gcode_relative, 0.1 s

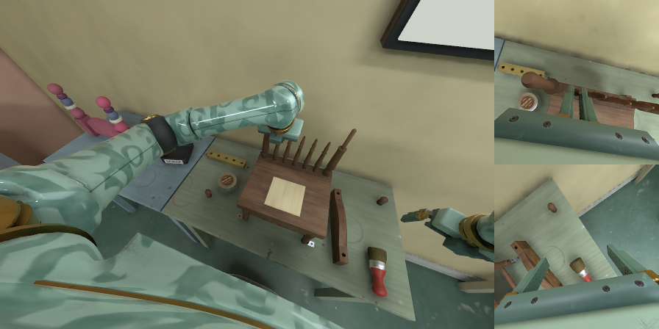R 427 -386 193, 32 -12 -94, -37 -93 -1, 110. L 543 73 281, 50 1 -87, 0 -100 -1, 11. Base. Head 21 52. Camera 134 27 649, 58 22 -79, 36 -93 0

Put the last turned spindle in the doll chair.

T2 G91 G1 X-0.2 Y0.0 Z-2.5 A-0.2 B0.0 C0.0 S0.0
